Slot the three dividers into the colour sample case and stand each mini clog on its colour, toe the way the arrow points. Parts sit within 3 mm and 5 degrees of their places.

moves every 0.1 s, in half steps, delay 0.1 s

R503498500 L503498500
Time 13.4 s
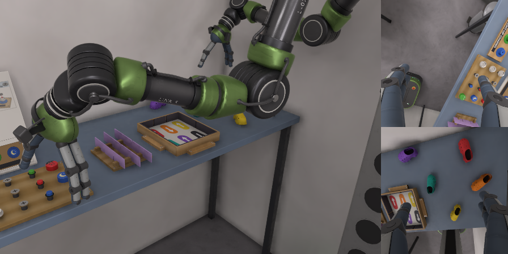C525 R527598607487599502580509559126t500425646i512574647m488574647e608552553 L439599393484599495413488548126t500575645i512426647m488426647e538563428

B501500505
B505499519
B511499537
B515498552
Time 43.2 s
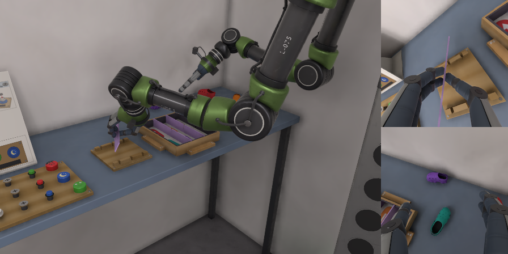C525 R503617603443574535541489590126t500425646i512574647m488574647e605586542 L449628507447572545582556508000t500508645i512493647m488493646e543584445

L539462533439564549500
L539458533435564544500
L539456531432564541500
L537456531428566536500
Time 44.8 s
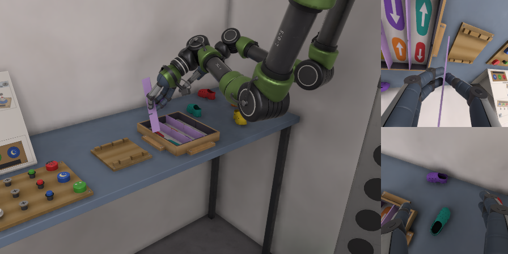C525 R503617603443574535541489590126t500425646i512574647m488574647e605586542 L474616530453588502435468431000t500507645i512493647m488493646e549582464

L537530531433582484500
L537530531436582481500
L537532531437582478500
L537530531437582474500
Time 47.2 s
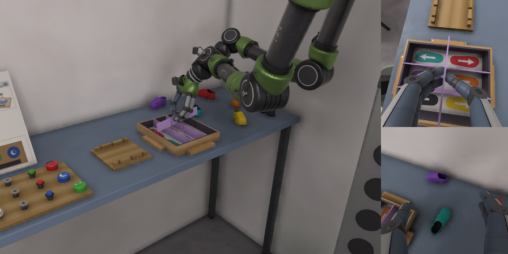C525 R503617603443574535541489590126t500425646i512574647m488574647e605586542 L492632544469588463432506573000t500507645i512493647m488493646e550579470

L501512497
L499508496
L498504494
L499506496496500506500
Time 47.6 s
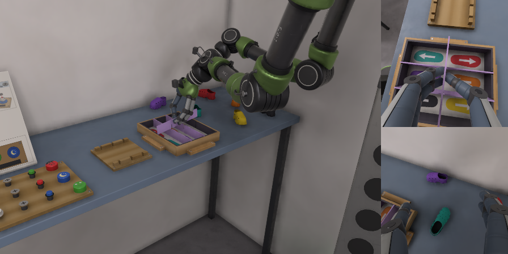C525 R503617603443574535541489590126t500425646i512574647m488574647e605586542 L492634544469588463432506573000t500507645i512493647m488493646e550579470

L501510497493500509500
L504514501490500512500
L505516502490500512500
L504520501491500512500
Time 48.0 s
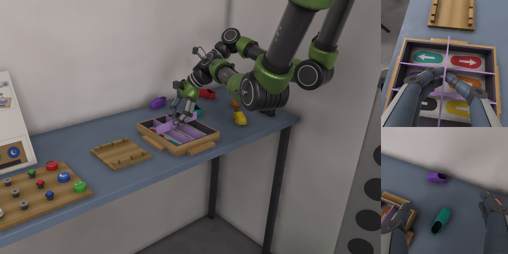C525 R503617603443574535541489590126t500425646i512574647m488574647e605586542 L492636544465584459431506572000t500507645i512493647m488493646e551578473

L504522501
L504524499497500503500t500487494i500513494m500513494
L501524497
L501522497
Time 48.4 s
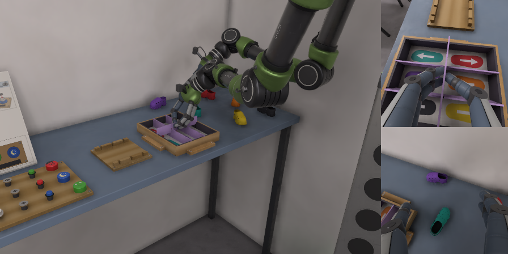C525 R503617603443574535541489590126t500425646i512574647m488574647e605586542 L492639545461581456431506572000t500508645i512493646m488493646e551577475

L501520497
L501516497
L499510498
hold
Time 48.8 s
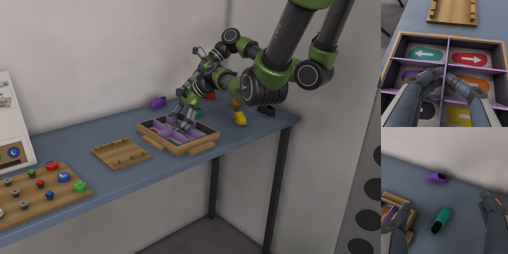C525 R503617603443574535541489590126t500425646i512574647m488574647e605586542 L492643545461581456431506572000t500508645i512493646m488493646e551577476

L501502497
hold
hold
Rt500505500i500495500m500495500 Lt500493497i500506497m500507497
L501500497t500501500i500501500m500501500
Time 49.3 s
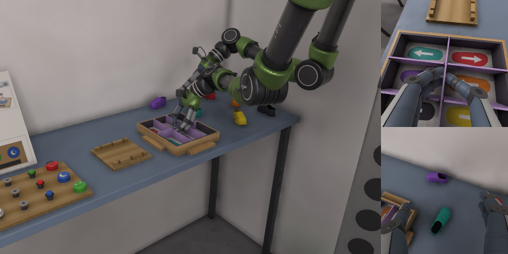C525 R503617603443574535541489590126t500426646i512572647m488572647e605586542 L492643545461581456431506572000t500508645i512493647m488493646e551577476

Rt500504500i500496500m500496500 Lt500502500i500499500m500499500
R499500498t500503500 Lt500503500i500497500m500497500
R496502499t500508502i500494501m500494501 Lt500503500i500496500m500496500
R485506501498504501500t500502500i500498500m500498500 L499496498t500508500i500492500m500492500
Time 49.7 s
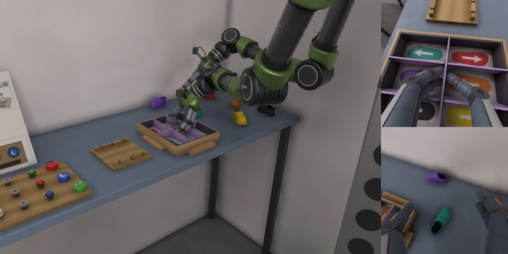C525 R502618603443574535541489590117t500433646i512567647m488567647e605586542 L492643545461581456431506572004t500511645i512490647m488490647e551577476

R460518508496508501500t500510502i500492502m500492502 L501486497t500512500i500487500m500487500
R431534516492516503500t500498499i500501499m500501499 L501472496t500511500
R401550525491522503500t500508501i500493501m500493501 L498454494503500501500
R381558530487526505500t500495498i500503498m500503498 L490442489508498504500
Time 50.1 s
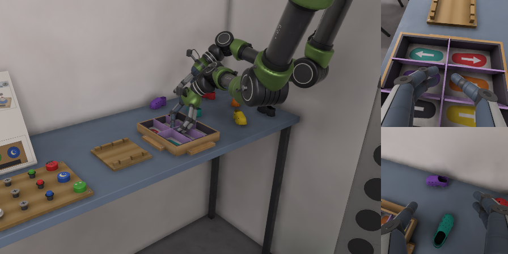C525 R492623606445575537548493587108t500438647i512563648m488563648e599584546 L492639544461581457431505572028t500523645i512478647m488478647e551578474

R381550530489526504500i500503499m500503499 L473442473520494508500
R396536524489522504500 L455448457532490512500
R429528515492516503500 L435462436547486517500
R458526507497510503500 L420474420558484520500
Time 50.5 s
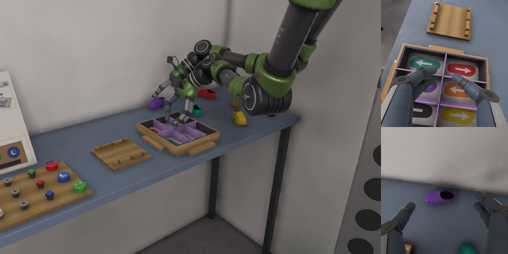C525 R474631611449577538559499580115t500433645i512565647m488565647e584578554 L485631539458585468428490568030t500524645i512477647m488477647e552582464

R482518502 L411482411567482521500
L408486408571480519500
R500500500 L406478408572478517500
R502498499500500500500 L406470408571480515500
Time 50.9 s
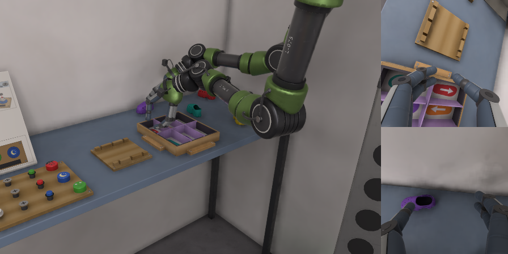C525 R472633611449576539561500579115t500433645i512565647m488565647e582577555 L469628525451587498423458548030t500524645i512477647m488477647e557586444

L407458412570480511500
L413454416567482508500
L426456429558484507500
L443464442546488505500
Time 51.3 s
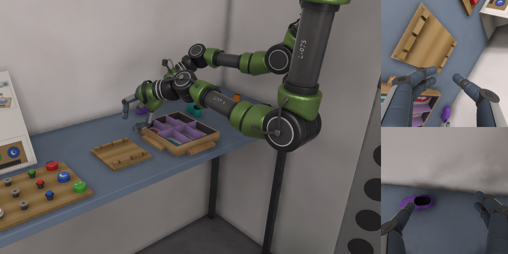C525 R472633611449577539561500579115t500433645i512565647m488565647e582577555 L454621511445580526422440519030t500524645i512477647m488477647e562587435

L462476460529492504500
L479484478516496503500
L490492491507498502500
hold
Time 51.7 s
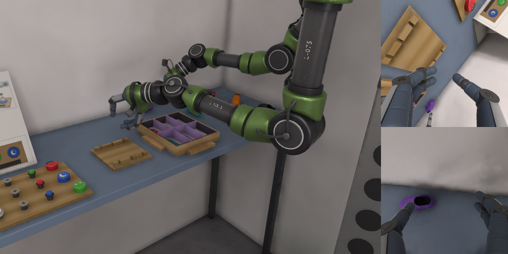C525 R472633611449577539561500579115t500433645i512565647m488565647e582577555 L449617507443575535422437508030t500524645i512477647m488477647e564587434

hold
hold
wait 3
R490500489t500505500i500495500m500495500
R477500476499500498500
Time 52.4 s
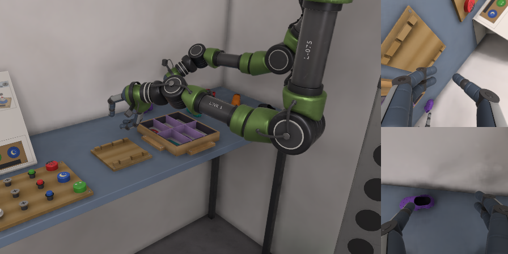C525 R472633611449577539561500579115t500433645i512565647m488565647e582577555 L448617507443574535423437508030t500524645i512477647m488477647e564587434

R459500455497498497500t500505500
R444500439t500508501i500494501m500494501
R441500436497498497500t500501500i500499500m500499500
R446502443
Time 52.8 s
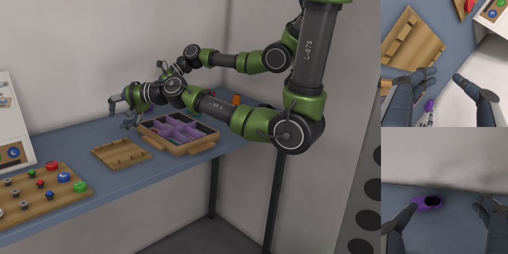C525 R464634604450578538561500580100t500442646i512558647m488558647e576575554 L448617507443574535423437508030t500524645i512477647m488477647e564587434

R463514462499498498500
R476528481
R488540496
R494542502
